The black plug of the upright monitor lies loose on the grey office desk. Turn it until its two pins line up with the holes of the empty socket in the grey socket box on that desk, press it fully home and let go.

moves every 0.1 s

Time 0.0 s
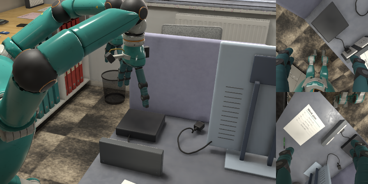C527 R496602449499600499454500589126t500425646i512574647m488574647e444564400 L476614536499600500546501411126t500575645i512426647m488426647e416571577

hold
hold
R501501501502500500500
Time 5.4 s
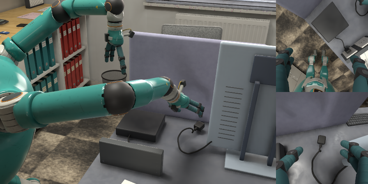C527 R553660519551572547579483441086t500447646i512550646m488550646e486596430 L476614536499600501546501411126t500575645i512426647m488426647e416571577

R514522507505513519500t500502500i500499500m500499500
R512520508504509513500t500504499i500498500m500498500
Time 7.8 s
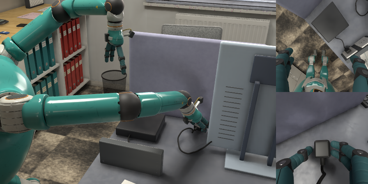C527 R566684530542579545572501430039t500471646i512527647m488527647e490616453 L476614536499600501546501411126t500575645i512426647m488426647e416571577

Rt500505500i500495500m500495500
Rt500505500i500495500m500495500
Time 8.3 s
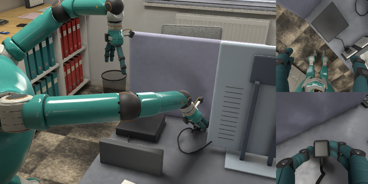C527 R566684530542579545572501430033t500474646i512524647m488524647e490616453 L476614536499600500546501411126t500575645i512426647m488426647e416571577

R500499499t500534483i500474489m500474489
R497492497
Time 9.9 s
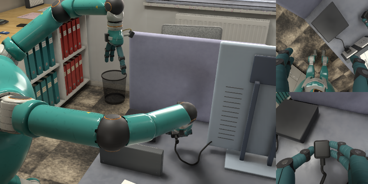C527 R536671498497576565600500506029t500477645i512523646m488523646e483613412 L476614536499600500546501411126t500575645i512426647m488426647e416571577

R493524490501474501500e508518519
R496526494501484500500e507517515
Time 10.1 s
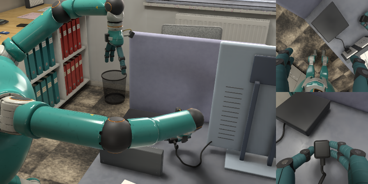C527 R533677494480575562595501530029t500477645i512523646m488523646e485617416 L476615536499600500546501411126t500575645i512426647m488426647e416571577

R499522498e503512507
R499517499499499500500e501509503
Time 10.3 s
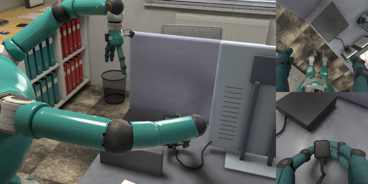C527 R533682494477575562594500535029t500477645i512523646m488523646e486620417 L476614536499600500546501411126t500575645i512426647m488426647e416571577

R500507500e501504502
R500504500e500500501
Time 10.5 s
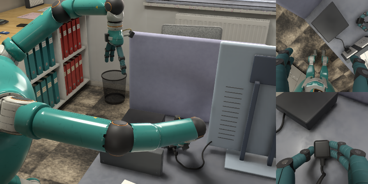C527 R532684494476575561594501535029t500477645i512523646m488523646e486621418 L476614536499600501546501411126t500575645i512426647m488426647e416571577

hold
hold
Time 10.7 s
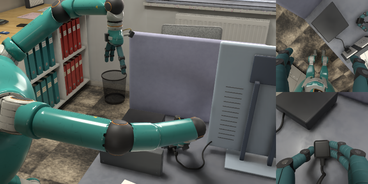C527 R533684494477575561594500535029t500477645i512523646m488523646e486621418 L476614536499600501546501411126t500575645i512426647m488426647e416571577

hold
Rt500517494i500486496m500486496
Rt500501500i500499500m500499500
Rt500498500i500501500m500501500
Rt500498500i500503500m500503500
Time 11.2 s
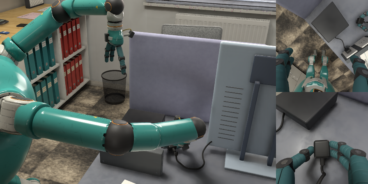C527 R533684494477575561594500535032t500475645i512524647m488524647e486621418 L476614536499600501546501411126t500575645i512426647m488426647e416571577

Rt500497500i500504500m500504500
Rt500493500i500508500m500508500
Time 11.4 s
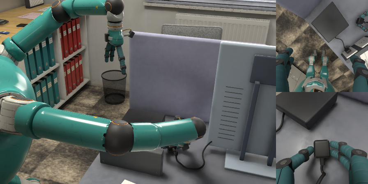C527 R533684494477575561594500535036t500473645i512526647m488526647e486621418 L476614536499600500546501411126t500575645i512426647m488426647e416571577

Rt500492500
hold
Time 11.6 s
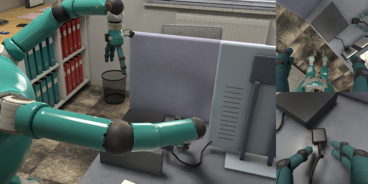C527 R533684494477576561594500535045t500468645i512531647m488531647e486621418 L476614536499600501546501411126t500575645i512426647m488426647e416571577

Rt500498500
hold
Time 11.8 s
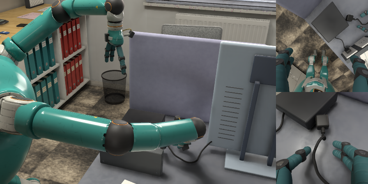C527 R533684494477575561594500535050t500466645i512532647m488533647e486621418 L476614536499600501546501411126t500575645i512426647m488426647e416571577

hold
hold
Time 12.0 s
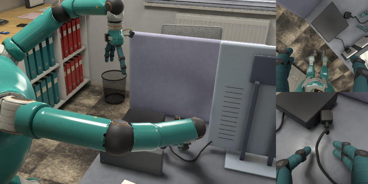C527 R533684494477575561594500535050t500466645i512533647m488533647e486621418 L476614536499600501546501411126t500575645i512426647m488426647e416571577

R500499500497500499500
R499498501491500496500
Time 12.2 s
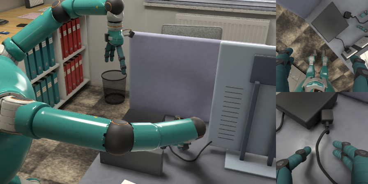C527 R533684494477577560594501535049t500466645i512533647m488533647e486620418 L476614536499600501546501411126t500575645i512426647m488426647e416571577

R499497502483500494500
R499497504476499491500
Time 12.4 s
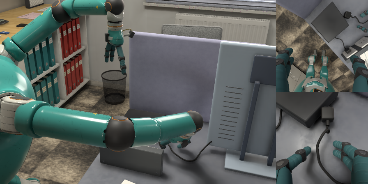C527 R532684494481584551594500535049t500466645i512533647m488533647e487617420 L476614536499600501546501411126t500575645i512426647m488426647e416571577

R499497505472499490500
R499496504470500489500
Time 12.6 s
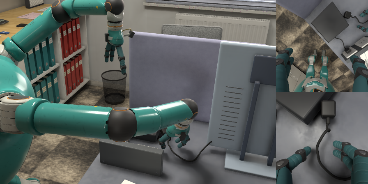C527 R532684495487594532593501536049t500466645i512533647m488533647e488612425 L476614536499600501546501411126t500575645i512426647m488426647e416571577

R499496504470500489500e505478538 Le500500500
R498497504470500489500e504481544
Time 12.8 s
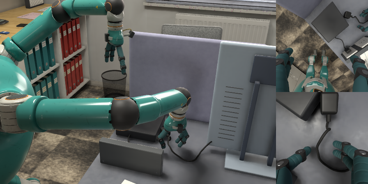C527 R532683495495599511593501536049t500466645i512533647m488533647e489607432 L476614536499600501546501411126t500575645i512426647m488426647e416571577

R499498505469500489500e502487550
R499499505469499489500
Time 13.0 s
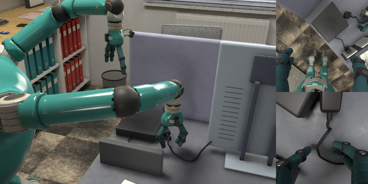C527 R532683495503599488593501536049t500466645i512533647m488533647e489604443 L476614536499600501546501411126t500575645i512426647m488426647e416571577

R499499504473499490500
R499500503479500492500
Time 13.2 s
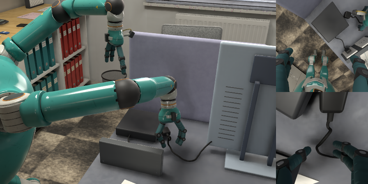C527 R532682495511594468593502536049t500466645i512533647m488533647e489604453 L476614536499600501546501411126t500575645i512426647m488426647e416571577

R499500502487500495500
hold
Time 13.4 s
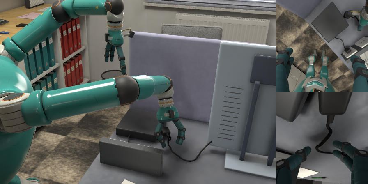C527 R532682496515590459593501536049t500466645i512533647m488533647e488605459 L476614536499600501546501411126t500575645i512426647m488426647e416571577

R500500500499500500500
hold
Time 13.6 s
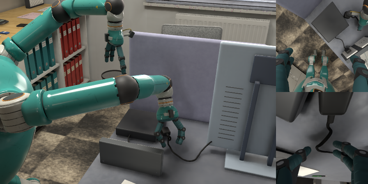C527 R532682496515589458593501536049t500466645i512533647m488533647e488605459 L476614536499600501546501411126t500575645i512426647m488426647e416571577

hold
R499495502499499500500
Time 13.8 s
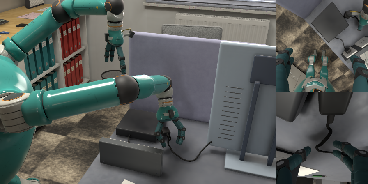C527 R532682496515589457593502536049t500466645i512533647m488533647e488605459 L476614536499600501546501411126t500575645i512426647m488426647e416571577

R498488505499498499500
R498481513499497499500
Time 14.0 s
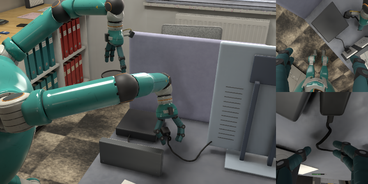C527 R532680497516589457593501537049t500466645i512533647m488533647e488604460 L476614536499600501546501411126t500575645i512426647m488426647e416571577

R498479519498496499500
R497482526497496498500e492493524
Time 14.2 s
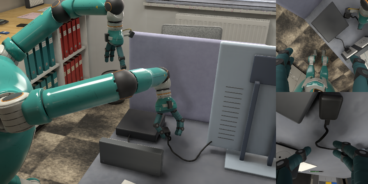C527 R531674502518588456591501541049t500466645i512533647m488533647e487602463 L476614536499600501546501411126t500575645i512426647m488426647e416571577

R496488529497497498500e491498528
R496493531498497498500e491503530
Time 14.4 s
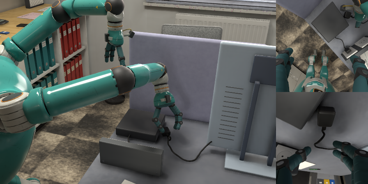C527 R531672508521587455591501543049t500466645i512533647m488533647e485602469 L476614536499600501546501411126t500575645i512426647m488426647e416571577

R497497530498497499500e490506530
R497499525499497499500e491506527
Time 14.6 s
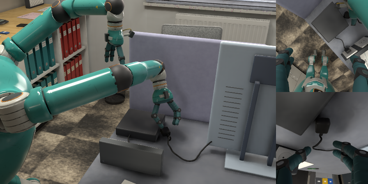C527 R530671515522586454590501545049t500466645i512533647m488533647e483603476 L476614536499600501546501411126t500575645i512426647m488426647e416571577

R498501518499498499500
R499501509
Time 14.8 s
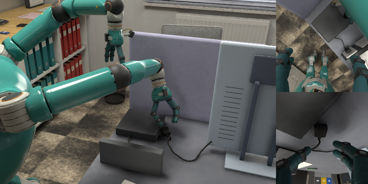C527 R530671517523586454589500545049t500466645i512533647m488533647e481604480 L476614536499600501546501411126t500575645i512426647m488426647e416571577

hold
hold
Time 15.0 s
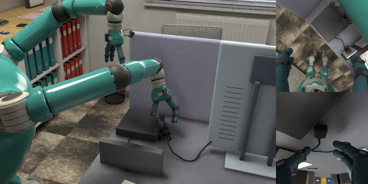C527 R530672518523586454589500546049t500466645i512533647m488533647e481604481 L476614536499600501546501411126t500575645i512426647m488426647e416571577

R500503499501502502500t500503501i500496500m500496500
R500507498502503503500t500504500i500497500
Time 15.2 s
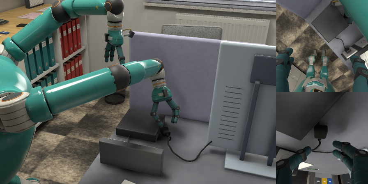C527 R529672518521586454590501544047t500468645i512531647m488532647e481605481 L476614536499600501546501411126t500575645i512426647m488426647e416571577

R500511498503504505500t500515497i500488498m500488498
R500513499503505505500t500504499i500497499m500497499
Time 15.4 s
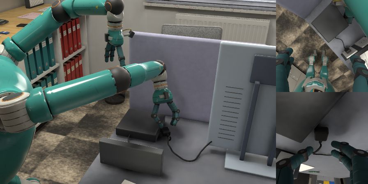C527 R529674518518588455591503542040t500471645i512529646m488528646e481607481 L476614536499600501546501411126t500575645i512426647m488426647e416571577

R500515500502504504500t500514496i500488497m500489497
R500514501t500494502i500503501m500504501
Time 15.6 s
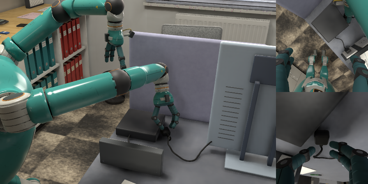C527 R529678518513589456592506539027t500479643i512523645m488523645e481610482 L476614536499600501546501411126t500575645i512426647m488426647e416571577

R499512502
R499509502i500507502m500506502
